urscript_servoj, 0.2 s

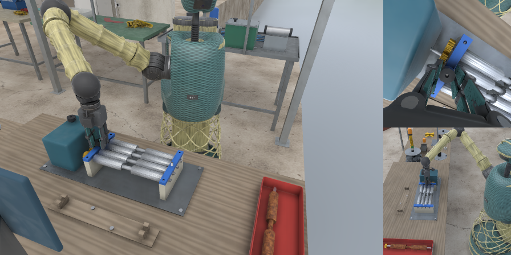R joints 151 48 28 110 -58 -71 41, 670 -352 111, 1 0 -100, 9 100 0, 30. Torso joints 453. Base. Camera 1387 -12 703, -81 1 -58, -1 100 4
servoj([2.6328, 0.8299, 0.4896, 1.9184, -1.0076, -1.2432, 0.7100])
rq_move(186)
set_torso([0.453])
set_base([0.000, 0.000, 0.0000])

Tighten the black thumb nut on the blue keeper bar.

servoj([2.6713, 0.7729, 0.4124, 1.9138, -0.9493, -1.1912, 1.1297])
rq_move(255)
set_base([0.000, 0.000, 0.0002])
